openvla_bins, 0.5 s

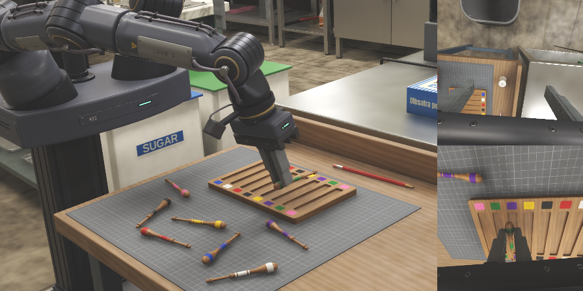R 107 54 1151, 35 85 39, -62 -10 77, 12. L 52 -267 1414, 8 93 35, 77 -29 57, 110. Camera 1318, -8 -93 -35

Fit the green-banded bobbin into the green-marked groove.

137 132 117 121 130 124 0 128 128 128 128 128 128 255
